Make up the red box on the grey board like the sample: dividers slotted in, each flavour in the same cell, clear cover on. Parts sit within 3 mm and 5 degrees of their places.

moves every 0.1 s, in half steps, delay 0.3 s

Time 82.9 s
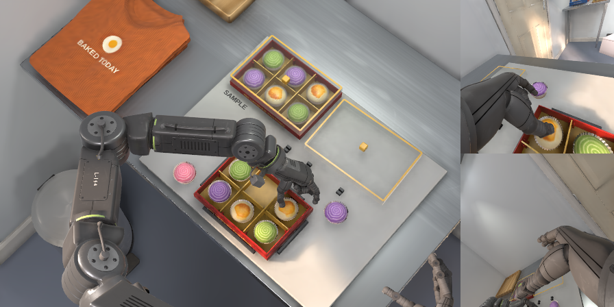C566 R563799321445503584584495555081t513490603i518589604m503590605r489590602l476588586e538853227 L522861377504589455401500489041t512497604i513424605m505463562r492466556l482467550e422820397

L542508494
hold
hold
hold
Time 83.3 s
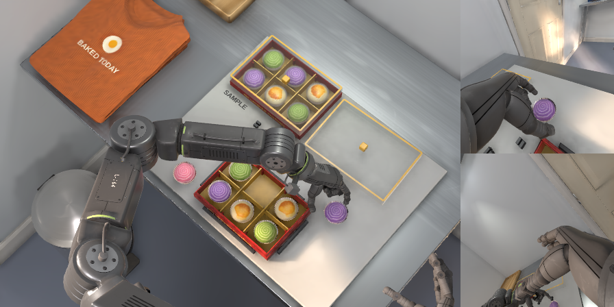C566 R564799321445503584584495555081t513490603i518589604m503590605r489590602l476588586e538853227 L538863376510589456403499477042t512498604i513424605m505463562r492466556l482467550e436823395

hold
L499504499
L500510500
L500520500
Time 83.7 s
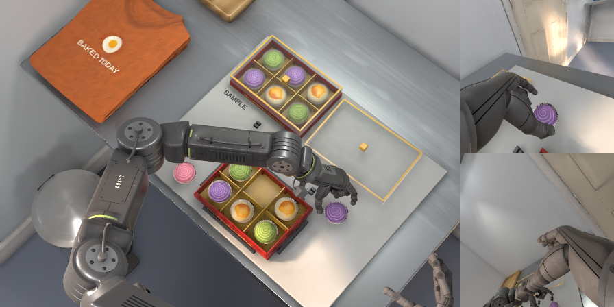C566 R564799321445503584584495555081t513490603i518589604m503590605r489590602l476588586e538853227 L541864375511589456403500475042t512498604i513424605m505463562r492466556l482467550e438823395

L499528499500498497500
L499532499
L499532499
L499526499
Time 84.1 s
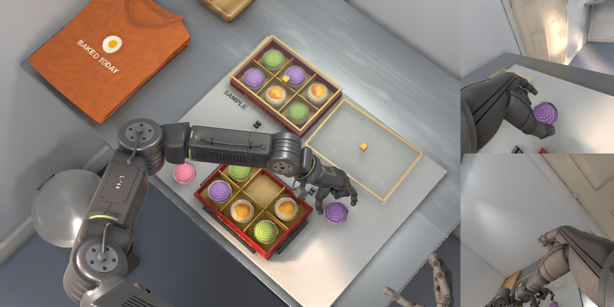C566 R564799321445503584584495555081t513490603i518589604m503590605r489590602l476588586e538853227 L541866376511589456403500475042t512498604i513424605m505463562r492466556l482467550e438824394

L499518499t500497500i500503500
L499510499t500494500i500506500
L499506499
Lt500495500i500505500
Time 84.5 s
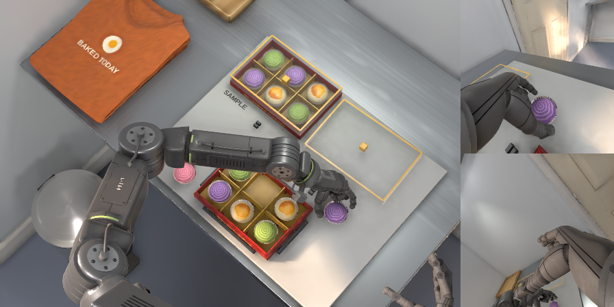C566 R564799321445503584584495555081t513490603i518589604m503590605r489590602l476588586e538853227 L541872376512589456403501474042t512498604i513424605m505463562r492466556l482467550e438826393

L499502499t500496500i500505500
Lt501500500i500502500
Lt501496500i501506500m500500499r500500499l500500499
Lt500495500m500500497r500500497l501500498
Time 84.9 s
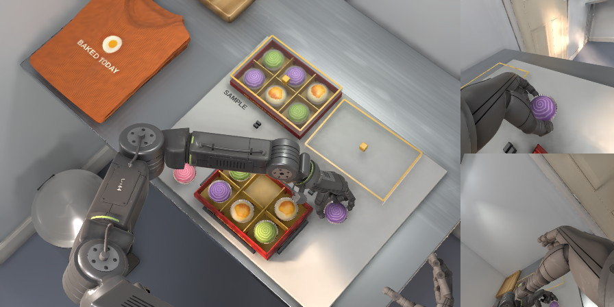C566 R564799321445503584584495555081t513490603i518589604m503590605r489590602l476588586e538853227 L541873376513589456403501474033t512492604i513430605m505463562r492466556l482467550e438827393

Lt500493500i501507500
Li500507500m500500497l501500498
Lt500493500m500500497r500500498l500500498
L499496499r500500498
L499488499m500500498r500500498l500499498
L499474499
L497456500
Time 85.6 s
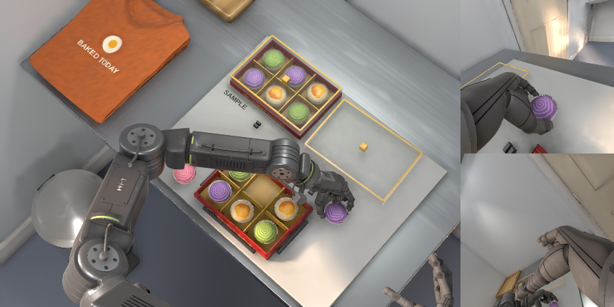C566 R564799321445503584583495555081t513490603i518589604m503590605r489590602l476588586e538853227 L541873376513589456403501474032t513491604i513432606m505463558r492466552l483467547e438827393

L490446501500502500500m500500499r499499499
L475442506500504500500
L452450514500508500500
L428462524500512500500
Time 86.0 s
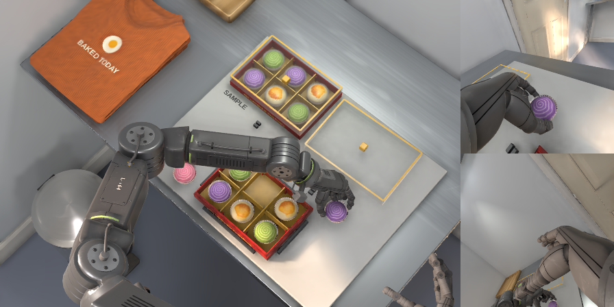C566 R564799321445503584583495555081t513490603i518589604m503590605r489590602l476588586e538853227 L541870376513589456404501474031t512491605i513432606m505463556r492466551l482466545e438826394

L407478532500516500500
L391490539499518501500
L383498542499520501500
L380500542499520501500
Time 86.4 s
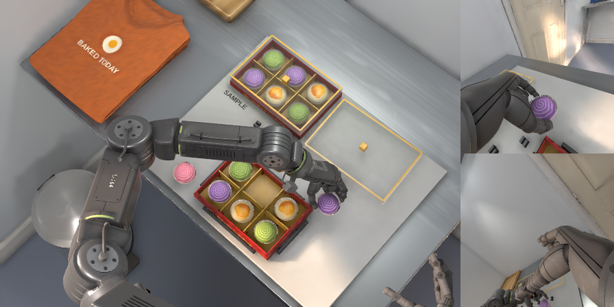C566 R564799321445503584583495555081t513490603i518589604m503590605r489590602l476588586e538853227 L535861378511589456403501477031t512491605i513432606m505463556r491465550l482466545e432822396

L388504536500520500500
L404508532501516501500
L427510523500512503500
L452510517499508501500
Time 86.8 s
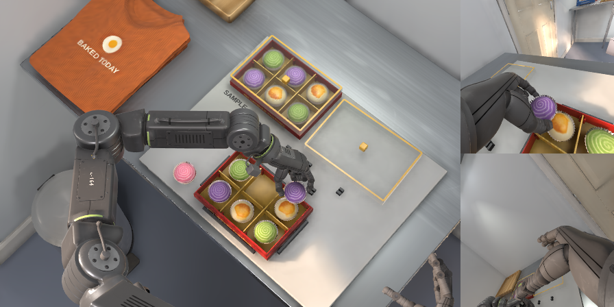C566 R563799321445503584583495555081t513490603i518589604m503590605r489590602l476588586e538853227 L516860384506589455401501487031t512491605i513432606m505463556r491465550l482466545e416818397

L473508510
hold
hold
L497500497
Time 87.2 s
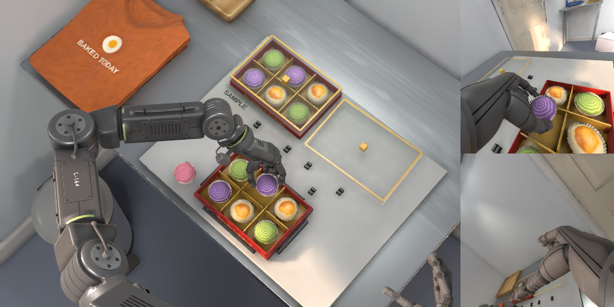C566 R563799321445503584583495555081t513490603i518589604m503590605r489590602l476588586e538853227 L502862389502589455400500495031t512491605i513432606m505463556r491465550l482466545e405814395

hold
hold
L500502497
L500506497e504500501
L500516497e504500501
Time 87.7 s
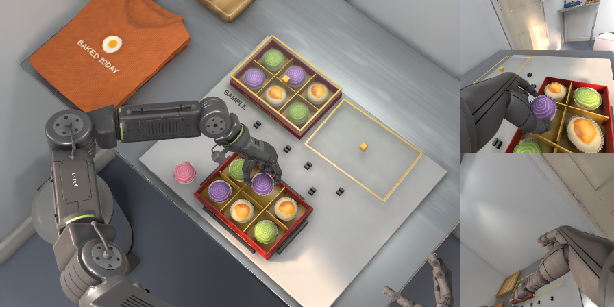C566 R563799321445503584583495555081t513490603i518589604m503590605r489590602l476588586e538853227 L501863390502589454400500496031t512491605i513432606m505463556r491465550l482466545e405814395

L499524499
L499530499
L499534499
L499530499
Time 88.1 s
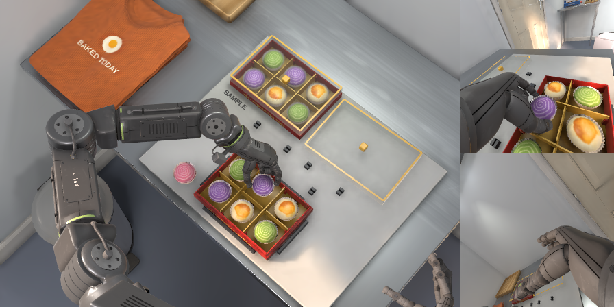C566 R563799321445503584584495555081t513490603i518589604m503590605r489590602l476588586e538853227 L501865390502589454400500496031t512491605i513432606m505463556r491465550l482466545e405814395

L500524497t500496500i500504500
L500516497t500499500i500501500
L500510497t500501500i500499500
Lt500501500i500499500
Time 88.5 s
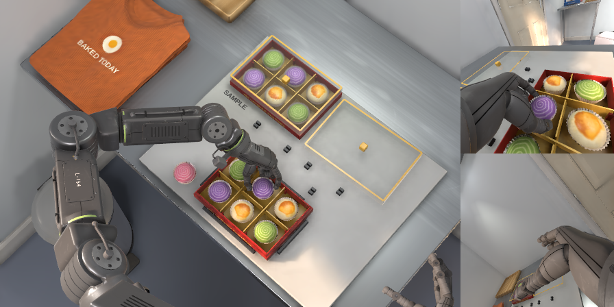C566 R563799321445503584584495555081t513490603i518589604m503590605r489590602l476588586e538854227 L501870390502589454400500496031t512491605i513432606m505463556r491465550l482466545e406815395

L499500499t500502500i500498500
Lt500503500i500497500
Lt500504500i500497500
Lt500502500i500497500m500500502r500500502l500500501
